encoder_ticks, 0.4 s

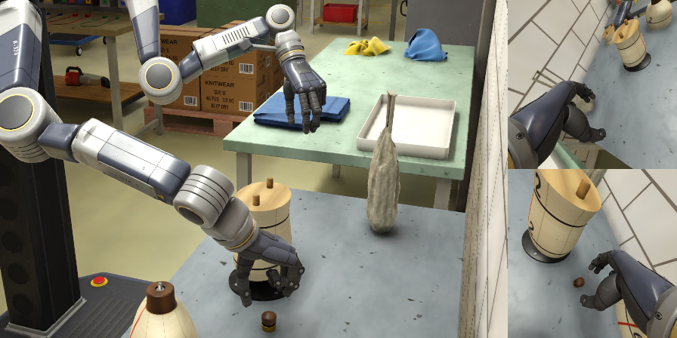R joints 46 51 -67 43 83 -57 -69, 583 -302 76, -1 0 -100, 66 75 0, 55, tips 15 12 124, 24 81 126, 6 81 125, -10 40 66, -21 39 59. L joints -35 34 62 95 10 -97 -69, 511 160 210, 6 -6 -100, -69 71 -9, 66, tips 15 -6 124, 24 -87 126, 6 -87 125, -10 -40 66, -21 -39 60. Torso joints 523. Base. Camera 844 -1123 659, -30 87 -39, 95 33 0
2569,2623,1282,2535,2997,1402,1258,55,15,12,124,24,81,126,6,81,125,-10,40,66,-21,39,59,1644,2434,2753,3125,2161,947,1258,66,15,-6,124,24,-87,126,6,-87,125,-10,-40,66,-21,-39,60,523,0,0,2048

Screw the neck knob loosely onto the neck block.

2554,2599,1283,2526,2978,1450,1282,55,15,12,124,24,81,126,6,81,125,-10,40,66,-21,39,60,1645,2434,2754,3125,2161,947,1258,66,15,-6,124,24,-88,126,6,-88,125,-10,-40,66,-21,-40,60,523,0,0,2048
